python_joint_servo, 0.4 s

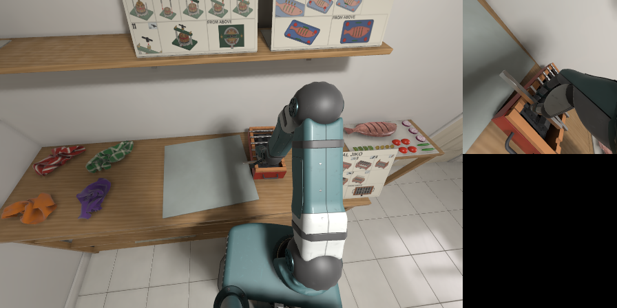R joints -10 43 126 -26 -9, 531 89 172, 3 -9 -100, 96 28 0, 4, tips 15 37 124, 21 56 125, 5 57 125. Torso joints 852. Base. Head 7 55. Camera 12 182 953, 57 7 -82, 12 -99 0
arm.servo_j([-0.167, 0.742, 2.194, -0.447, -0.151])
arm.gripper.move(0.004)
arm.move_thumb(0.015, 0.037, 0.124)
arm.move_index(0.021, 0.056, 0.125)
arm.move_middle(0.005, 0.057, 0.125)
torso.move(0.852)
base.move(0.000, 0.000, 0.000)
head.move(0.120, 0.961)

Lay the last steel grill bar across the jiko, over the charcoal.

arm.servo_j([-0.036, 0.743, 2.177, -0.432, -0.169])
arm.gripper.move(0.000)
arm.move_thumb(0.016, 0.049, 0.120)
arm.move_index(0.020, 0.048, 0.122)
arm.move_middle(0.005, 0.053, 0.124)
